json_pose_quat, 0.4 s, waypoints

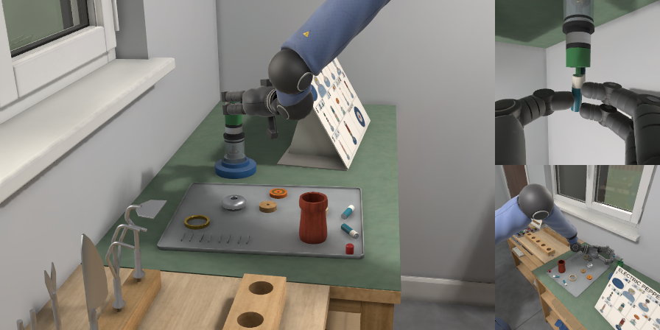R 350 -1079 206, -3 -97 -22, 100 -4 5, 7, tips 0 -16 158, 15 13 160, -15 13 159. Base. Camera 1051 273 647, -43 -82 -37, -88 48 -3
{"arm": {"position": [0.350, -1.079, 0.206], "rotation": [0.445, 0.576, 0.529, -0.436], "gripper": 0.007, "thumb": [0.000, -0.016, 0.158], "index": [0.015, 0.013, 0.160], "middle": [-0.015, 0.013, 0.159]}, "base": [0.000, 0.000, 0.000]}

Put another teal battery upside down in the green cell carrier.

{"arm": {"position": [0.360, -1.097, 0.206], "rotation": [0.458, 0.551, 0.487, -0.499], "gripper": 0.000, "thumb": [0.000, -0.011, 0.156], "index": [0.015, 0.009, 0.158], "middle": [-0.015, 0.010, 0.158]}}
